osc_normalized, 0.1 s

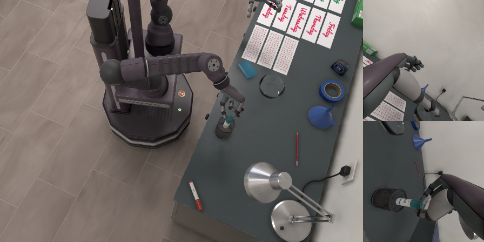R 424 -409 1023, 4 -64 -77, 100 5 0, 8, tips 15 25 139, 15 59 140, 7 38 65, -9 37 58, -23 36 52. L 533 88 1099, 26 -97 -1, -92 -24 -29, 114, tips 15 24 137, 21 -109 141, 4 -109 141, -13 -110 136, -28 -111 118. Camera 215 -969 2271, 1 38 -92, 99 11 6

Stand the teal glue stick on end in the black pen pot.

[-0.001, -0.001, -0.078, 0.000, 0.000, 0.000, 1.00, 0.000, 0.000, 0.000, 0.000, 0.000, 0.000, 0.000, 0.000, 0.000, 0.000, 0.000, 0.000, 0.000, 0.000, 0.000, 0.000, 0.000, 0.000, 0.000, 0.000, 0.000, -1.00, 0.000, 0.000, 0.000, 0.000, 0.000, 0.000, 0.000, 0.000, 0.000, 0.000, 0.000, 0.000, 0.000, 0.000, 0.000]
